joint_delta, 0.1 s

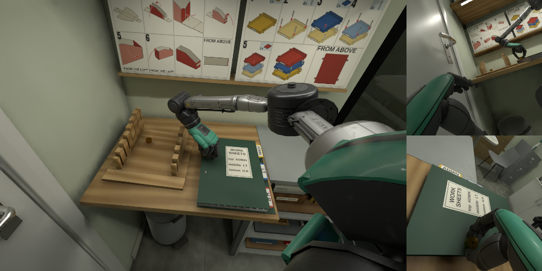R joints 81 47 -95 69 -94 110 -1, 459 -377 864, 0 -1 -100, -91 -41 0, 16, tips 14 30 124, 25 61 126, 5 60 124, -10 42 56, -22 42 51. L joints -48 14 15 105 133 -62 -110, 218 199 780, 44 -68 -59, -62 25 -75, 96, tips 15 12 123, 21 -106 124, 4 -106 125, -13 -107 122, -28 -104 102. Torso joints 290. Base. Head -38 36. Camera 104 -54 1354, 59 -49 -64, -61 -79 5

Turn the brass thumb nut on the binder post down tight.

R468488564382619502693485t507520494i497487496m500493497r500501499l500500500 B500500500 E500500
